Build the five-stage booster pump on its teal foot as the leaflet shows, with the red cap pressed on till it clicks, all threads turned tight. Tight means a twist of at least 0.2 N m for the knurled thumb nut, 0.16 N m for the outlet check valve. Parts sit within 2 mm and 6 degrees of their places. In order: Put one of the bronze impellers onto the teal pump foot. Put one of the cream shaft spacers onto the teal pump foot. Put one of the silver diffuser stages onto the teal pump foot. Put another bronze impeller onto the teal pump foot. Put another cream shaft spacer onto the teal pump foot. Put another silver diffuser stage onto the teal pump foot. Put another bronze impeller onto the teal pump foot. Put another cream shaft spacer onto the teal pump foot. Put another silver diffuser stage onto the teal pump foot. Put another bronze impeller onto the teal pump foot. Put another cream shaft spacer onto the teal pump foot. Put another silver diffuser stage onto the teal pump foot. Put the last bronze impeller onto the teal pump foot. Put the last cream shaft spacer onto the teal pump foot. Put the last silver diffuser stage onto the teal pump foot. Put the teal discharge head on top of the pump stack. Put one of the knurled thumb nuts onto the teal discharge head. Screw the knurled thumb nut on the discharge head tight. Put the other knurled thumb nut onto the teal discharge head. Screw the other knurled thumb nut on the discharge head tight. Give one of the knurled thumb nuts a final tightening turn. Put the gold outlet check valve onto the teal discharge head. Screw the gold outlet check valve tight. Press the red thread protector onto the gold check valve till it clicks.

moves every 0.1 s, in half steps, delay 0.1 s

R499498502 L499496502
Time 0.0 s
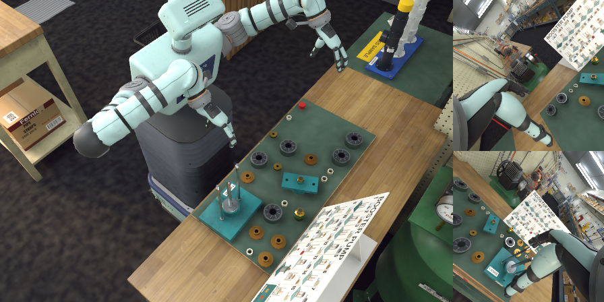C553 R481714423500600500574500433081t513490603i518589604m503590605e401687401 L561696476500600500426500567081t513510603i518411604m503410605e559689555

R498492503 L496492502
R495480504e499486502 L495480504e491476507
R495466504498500499500e496470507 L494464506498500499500e485454514
R494452506e495458509 L493450508e483444513
R494446506e497456510 L494446506e483444506
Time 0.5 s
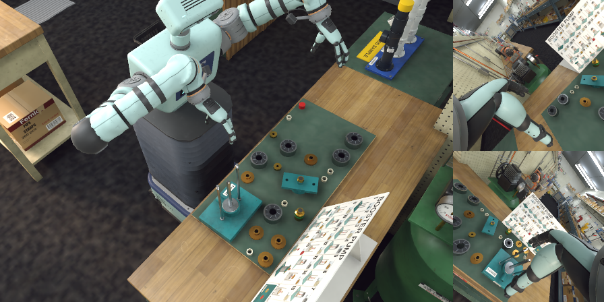C553 R481708423500600500574500433081t513490603i518589604m503590605e400683402 L561691476500600500426501567081t513510603i518411604m503410605e557683557

R499448502e497456510 L497448501e485448502
R501460498e496460507 L500458500e487456502
R501462498e495460509 L501462498e489458503
R499462502e496462507 L500464500e489460503
R498462503e496464507 L498464503e491462504
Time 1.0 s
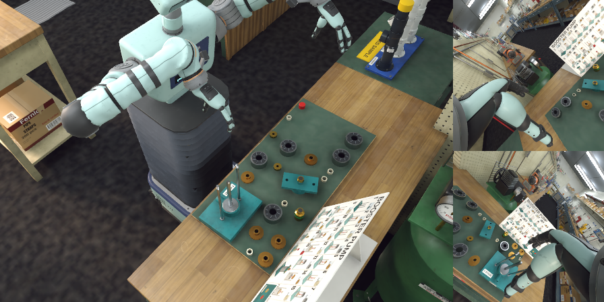C553 R481696424500600500574500433081t513490603i518589604m503590605e399671405 L561679476500600500426500567081t513510603i518411604m503410605e552669559

R498464503e496464507 L498462503e492464502
R499466502e497466505 L499464502e493464500
R500460500e497462505 L500462500e491460499
R500460500e496460507 L500462500e491458499
R498462499e496460507 L499462502e491460499
